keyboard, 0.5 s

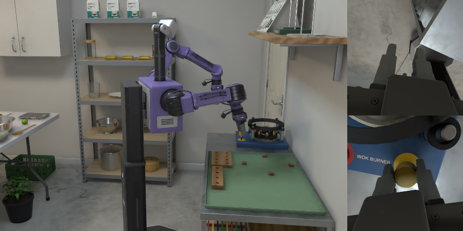R 408 627 2007, 26 96 6, 23 0 -97, 33. L 283 511 2314, 0 100 0, 15 0 -99, 27. Base. Camera 705, 0 25 97, 100 0 0

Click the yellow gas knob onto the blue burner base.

R> d1 f20 x10
